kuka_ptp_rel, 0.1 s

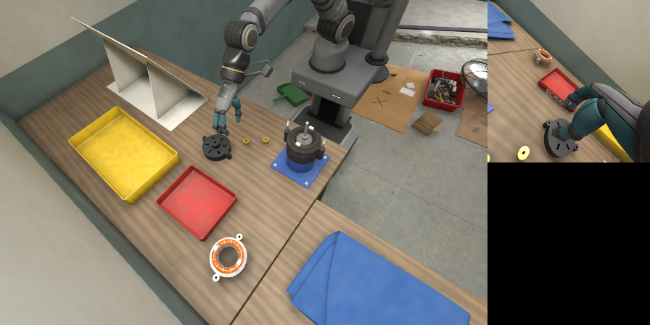R joints 16 31 16 71 0 39 -3, 647 -4 930, 6 11 -99, 100 1 6, 43, tips 12 11 105, 20 67 105, 5 67 105. Torso joints 402. Base. Camera 935 330 1420, -37 -40 -84, -62 78 -10

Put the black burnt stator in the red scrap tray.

PTP_REL {A1 -0.64, A2 -2.92, A3 0.66, A4 2.00, A5 0.95, A6 -0.38, A7 1.55}
GRIP(42.3)
